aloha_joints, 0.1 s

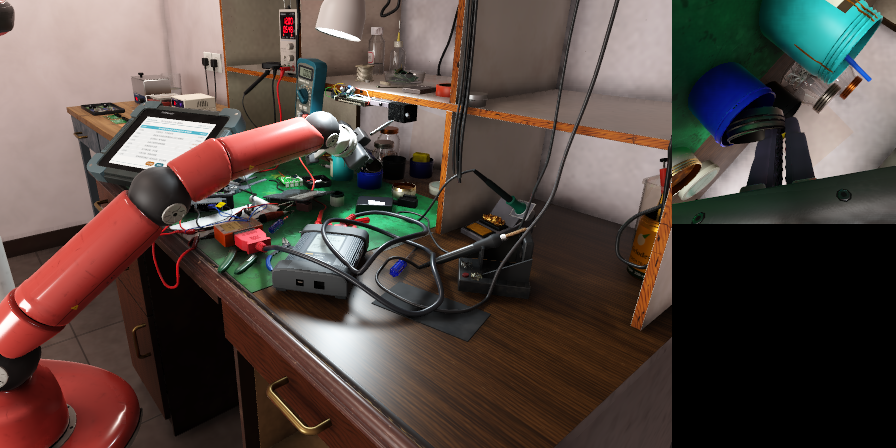R joints -25 45 35 45 0 35 14, 634 571 835, 39 81 -44, -55 59 59, 5. Torso joints 186. Camera 696 -584 1147, -11 91 -39, 99 12 0
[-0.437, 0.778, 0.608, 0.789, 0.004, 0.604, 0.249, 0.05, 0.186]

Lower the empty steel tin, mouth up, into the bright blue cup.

[-0.435, 0.782, 0.601, 0.801, 0.010, 0.606, 0.267, 0.00, 0.186]
